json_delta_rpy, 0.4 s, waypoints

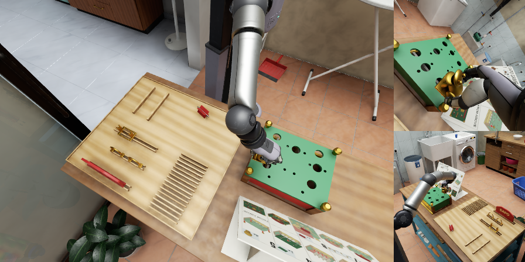R 452 -540 179, -1 1 -100, 93 38 0, 41, tips 14 11 105, 20 65 105, 5 65 105, -9 36 47. Base. Camera 472 -829 748, -35 33 -88, 72 69 -3

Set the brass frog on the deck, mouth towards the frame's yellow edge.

{"arm": {"position": {"x": 92.5, "y": 46.9, "z": -22.3}, "rotation": {"roll": 0.1, "pitch": -0.3, "yaw": -5.5}, "grip": 0.33, "thumb": {"thumb_x": 0.0, "thumb_y": 21.0, "thumb_z": -4.0}, "index": {"index_x": -1.3, "index_y": -11.1, "index_z": -2.1}, "middle": {"middle_x": -0.2, "middle_y": -11.0, "middle_z": -2.9}, "ring": {"ring_x": 0.0, "ring_y": 0.1, "ring_z": 0.0}}, "base": {"forward": -0.2, "left": -0.2, "turn_left": 0.0}}
